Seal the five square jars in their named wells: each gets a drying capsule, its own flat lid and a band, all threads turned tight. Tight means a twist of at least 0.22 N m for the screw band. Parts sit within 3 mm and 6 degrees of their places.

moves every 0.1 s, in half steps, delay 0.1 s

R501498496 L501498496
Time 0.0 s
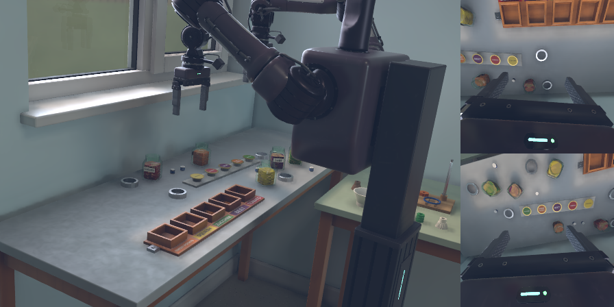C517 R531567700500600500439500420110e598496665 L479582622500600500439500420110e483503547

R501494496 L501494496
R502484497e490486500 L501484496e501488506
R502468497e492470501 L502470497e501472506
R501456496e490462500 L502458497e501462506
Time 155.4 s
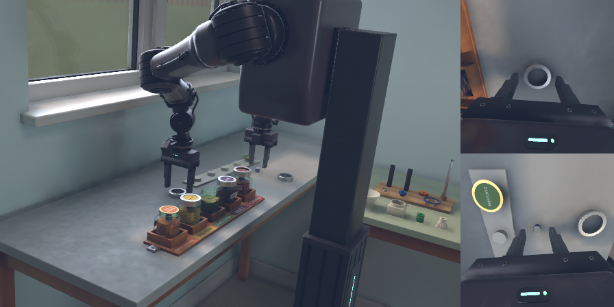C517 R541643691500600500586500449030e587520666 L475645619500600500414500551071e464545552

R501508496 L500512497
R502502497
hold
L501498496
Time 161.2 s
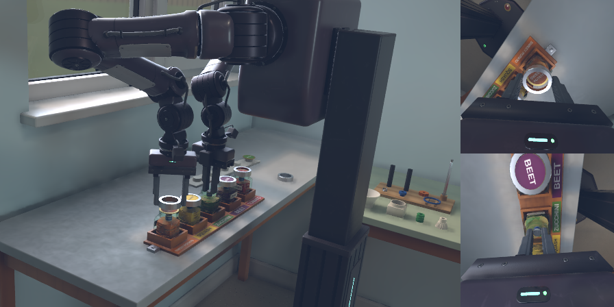C517 R498628582500600500586500449019e511527647 L475623541500600500401500489055e433524489

R503498502500500500497 L501514498
L503512500
hold
hold
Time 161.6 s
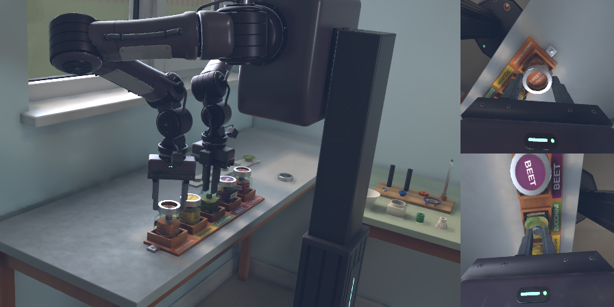C517 R499628582500600500586500449016e512527647 L474625541500600500401500489055e433525488

hold
hold
R501500498500500500503
hold
hold
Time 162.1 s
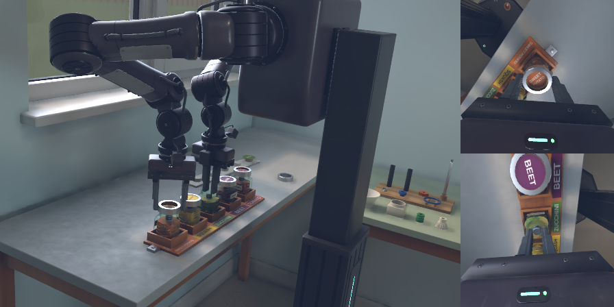C517 R498628582500600500586500449016e511527647 L474625541500600500401500489055e433525488

hold
hold
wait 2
R502498501502500501493 L501502498499500502513
hold
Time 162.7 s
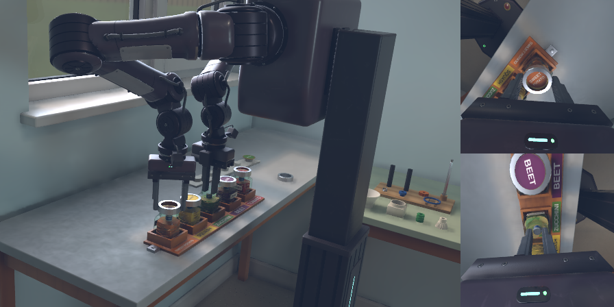C517 R498628582500600500586500449017e511527647 L474625541500600500401500489055e433525488

hold
R503498500500500500504
hold
hold
